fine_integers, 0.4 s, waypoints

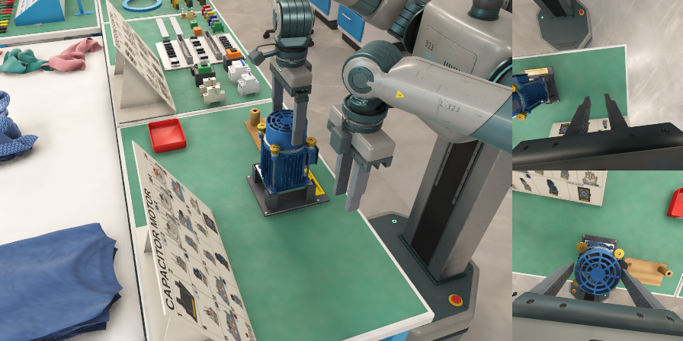R 540 1 1037, 0 0 -100, 1 -100 0, 114. L 539 293 1069, 1 0 -100, -3 100 0, 34. Base. Camera 878 769 1621, -24 -71 -66, -95 32 0
54040,124,103683,31404,218,-33,11360,53892,29251,106891,-543,31355,-12,3382,0,0,0

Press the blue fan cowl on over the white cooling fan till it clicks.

54078,17,106173,31383,223,3,11360,53881,29265,106884,-543,31355,-9,3382,6,-81,-2
